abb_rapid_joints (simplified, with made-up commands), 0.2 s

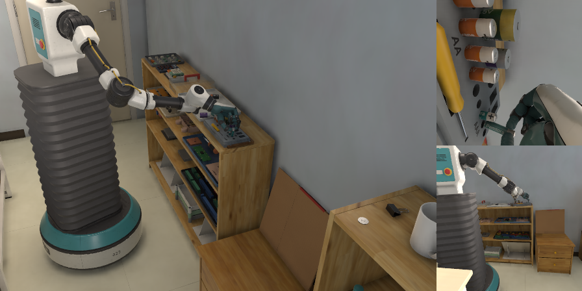R joints -2 54 70 -5 -39 13, 393 -748 930, -11 -77 -62, 99 -16 3, 0, tips 18 35 106, 19 55 108, 7 45 65, -10 43 57, -22 41 52. Torso joints 405. Base. Camera -646 -1823 1723, 57 65 -50, 76 -65 3
MoveAbsJ [-1.9,53.6,70.4,-5.4,-38.8,12.7], v10, fine, tool0;
g_MoveTo 0.0;
Set_thumb [18.2,34.9,106.5];
Set_index [18.7,54.5,108.2];
Set_middle [6.8,44.7,64.7];
Set_ring [-10.1,42.5,57.1];
Set_little [-21.7,41.2,52.0];
Set_torso [404.7];
Set_base [0.0,0.0,0.0];

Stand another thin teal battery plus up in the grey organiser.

MoveAbsJ [-1.7,53.3,69.6,-6.1,-38.1,13.0], v20, fine, tool0;
Set_thumb [18.8,39.5,104.5];
Set_index [19.6,50.3,105.5];
Set_middle [6.8,44.8,64.9];
Set_ring [-10.3,42.7,56.4];
Set_little [-21.7,41.9,51.7];
